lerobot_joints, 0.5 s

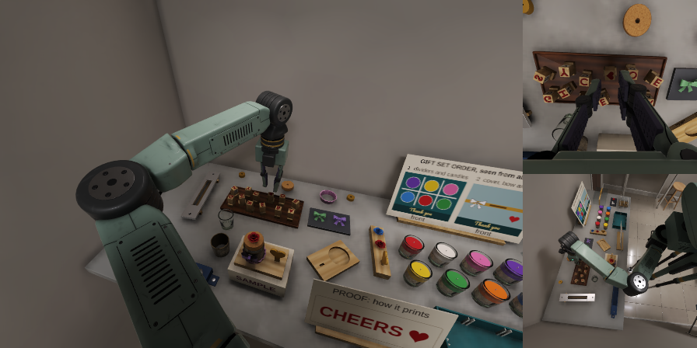R joints -67 102 83 95 79 93 -32, 735 170 94, 5 1 -100, 6 -100 -1, 24. Torso joints 618. Base. Camera 237 28 539, 74 26 -62, 33 -94 0
{"j1.pos": -67.1, "j2.pos": 102.4, "j3.pos": 83.4, "j4.pos": 94.7, "j5.pos": 78.9, "j6.pos": 93.4, "j7.pos": -32.3, "grip.pos": 20, "t1.pos": 617.8, "forward.pos": 0.0, "left.pos": 0.0, "turn_left.pos": 0.0}

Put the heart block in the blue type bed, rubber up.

{"j1.pos": -65.3, "j2.pos": 101.2, "j3.pos": 85.6, "j4.pos": 92.2, "j5.pos": 78.6, "j6.pos": 93.9, "j7.pos": -33.7, "grip.pos": 20, "t1.pos": 617.9, "forward.pos": -0.2, "left.pos": 0.0, "turn_left.pos": 0.0}
